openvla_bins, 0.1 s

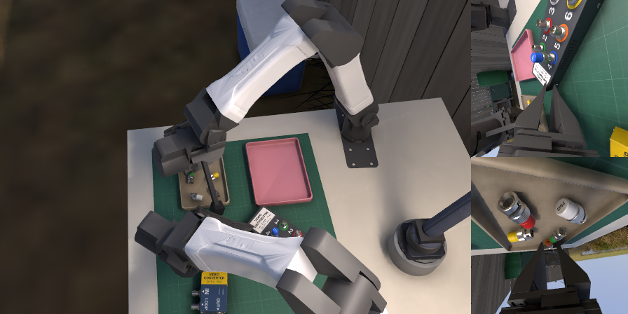R -96 14 1053, -35 -4 93, -84 45 -30, 23. L 25 144 948, 36 -21 91, -29 90 33, 13. Camera 1719, 0 -56 -83

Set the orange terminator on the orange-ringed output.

128 128 128 128 128 128 34 128 128 128 128 128 128 45
